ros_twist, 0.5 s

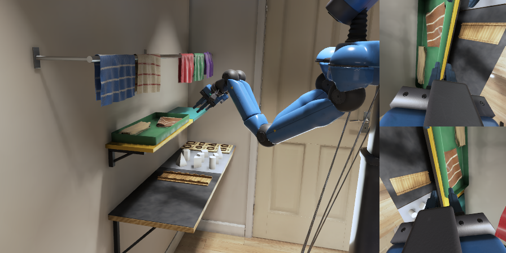R 650 -278 1189, 73 13 -67, 67 0 74, 29. L 657 -133 1197, 70 -16 -69, -70 1 -71, 15. Base. Camera 295 1438 1468, 24 -95 -22, -97 -25 2

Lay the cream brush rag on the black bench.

right_twist: {linear: {x: 0.002, y: 0.000, z: -0.001}, angular: {x: 0.00, y: 0.00, z: 0.00}}
right_gripper: {position: 0.029}
left_twist: {linear: {x: 0.002, y: 0.000, z: -0.001}, angular: {x: 0.00, y: 0.00, z: 0.00}}
left_gripper: {position: 0.015}
cmd_vel: {linear: {x: 0.011, y: 0.000}, angular: {z: 0.001}}
